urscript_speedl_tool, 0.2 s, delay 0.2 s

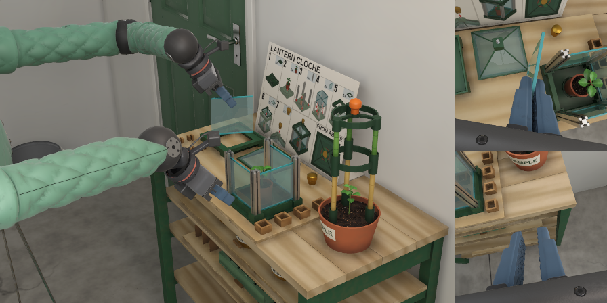R -35 735 1181, 57 74 34, 51 0 -86, 16. L -19 719 1636, 59 81 8, 13 0 -99, 2. Base. Camera 970, -2 47 88, 100 4 0

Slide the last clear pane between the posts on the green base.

speedl(in_tool([0.000, 0.000, 0.000, 0.00, 0.00, 0.00]), a=5) # right
rq_move(218) # right
speedl(in_tool([0.044, 0.128, -0.016, 0.37, -0.04, -0.53]), a=5) # left
rq_move(255) # left
set_base([0.000, 0.000, 0.00])
